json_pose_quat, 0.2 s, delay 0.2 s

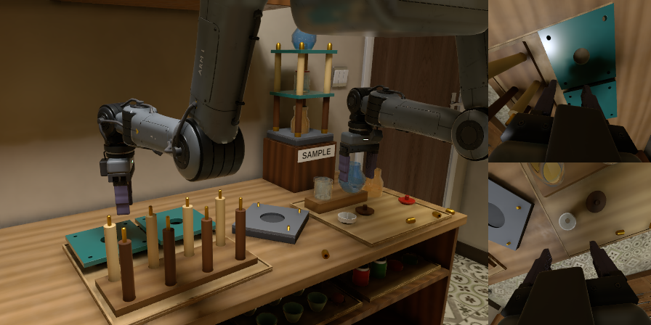R 299 -301 962, 0 0 -100, -21 -98 0, 76. L 479 299 938, 0 0 -100, 92 -39 0, 50. Base. Camera -417 536 1292, 81 -52 -27, -54 -84 1
{"right": {"position": [0.299, -0.301, 0.962], "rotation": [0.002, 0.995, -0.104, 0.001], "gripper": 0.076}, "left": {"position": [0.479, 0.299, 0.938], "rotation": [0.002, 0.835, 0.550, -0.001], "gripper": 0.050}, "base": [0.000, 0.000, 0.000]}

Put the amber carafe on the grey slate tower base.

{"right": {"position": [0.300, -0.300, 0.962], "rotation": [0.001, 0.995, -0.104, 0.001]}, "left": {"position": [0.480, 0.299, 0.938], "rotation": [0.001, 0.835, 0.550, -0.001]}, "base": [0.027, -0.078, 0.000]}
